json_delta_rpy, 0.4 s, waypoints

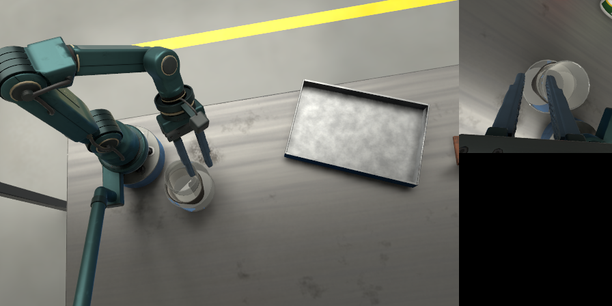R 179 -82 1003, 5 -52 -85, -90 -40 19, 30. Camera 283 -277 1678, -6 30 -95, 99 -13 -10

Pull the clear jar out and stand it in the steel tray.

{"arm": {"position": {"x": -0.5, "y": 0.1, "z": 7.6}, "rotation": {"roll": 1.1, "pitch": 0.1, "yaw": -5.3}}}
